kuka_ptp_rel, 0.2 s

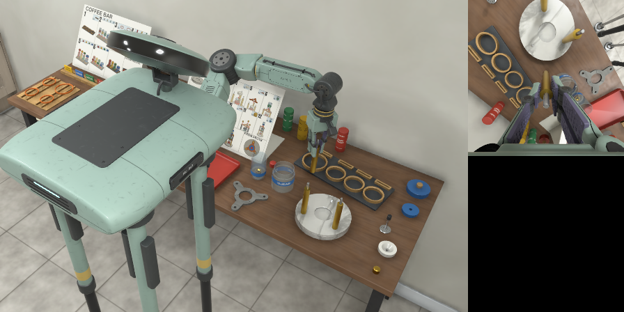R joints -21 112 76 108 -116 -96 -143, 568 -271 218, -1 1 -100, -78 63 1, 18. Torso joints 606. Base. Camera -608 -697 1253, 63 40 -66, 55 -83 2

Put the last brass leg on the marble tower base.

PTP_REL {A1 8.40, A2 -0.57, A3 4.31, A4 -4.62, A5 2.02, A6 1.71, A7 -2.02}
GRIP(12.2)
SET_torso({t1 -1.0})
